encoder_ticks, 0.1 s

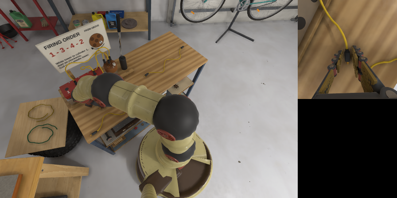R joints -22 14 78 48 -25 40 -79, 610 153 29, 15 -24 -96, -86 -52 0, 26. Torso joints 263. Base. Camera 30 154 956, 37 -30 -88, -62 -79 1
1796,2204,2930,2596,1758,2508,1145,26,263,0,0,2048

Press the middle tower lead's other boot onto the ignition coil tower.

1797,2209,2932,2594,1753,2500,1148,26,263,0,0,2048
